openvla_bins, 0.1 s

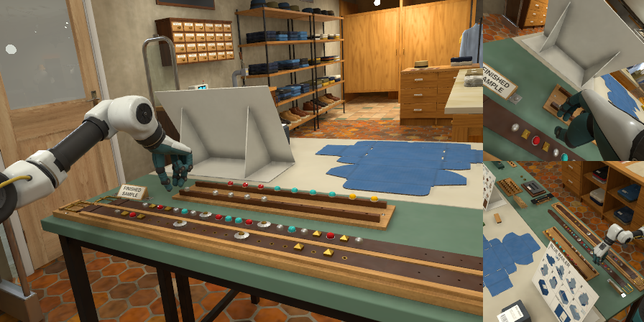R -170 56 917, 10 95 28, 49 -29 82, 17, tips 15 31 124, 24 63 126, 6 63 125, -10 41 66, -22 39 59. Base. Camera 343, -10 -96 -27

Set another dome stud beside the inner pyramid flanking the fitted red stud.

135 127 137 128 129 128 45 128 128 128 128 128 128 128 128 128 128 128 128 128 128 128 128 128 128
